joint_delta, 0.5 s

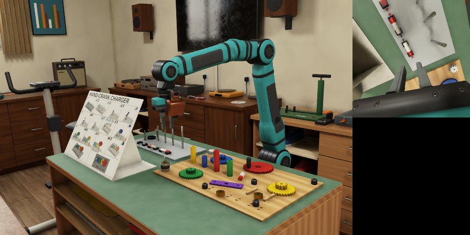R joints 2 8 92 -1 80 -81, 738 -21 127, 0 -1 -100, -98 18 0, 25. Camera 1467 1043 446, -58 -79 -22, -80 60 -4

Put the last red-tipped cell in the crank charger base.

R351501488504508881503
